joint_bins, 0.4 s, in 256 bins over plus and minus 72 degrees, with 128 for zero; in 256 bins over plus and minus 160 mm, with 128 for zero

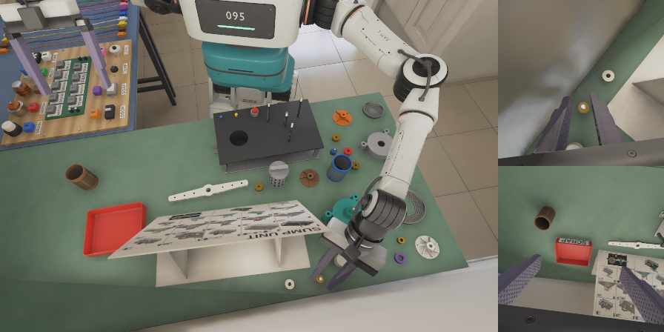R joints 151 75 -112 116 -72 91 -154, 418 -320 1124, 46 14 -88, -30 95 0, 128. L joints 92 43 -104 60 -76 50 -11, 700 317 857, 46 -22 -86, -42 -91 0, 31. Torso joints 302. Base. Camera 769 166 1572, -43 -11 -90, -18 98 -3

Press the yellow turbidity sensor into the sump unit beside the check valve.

128 128 128 128 128 128 128 255 127 128 128 127 128 127 128 62 128 128 128 128
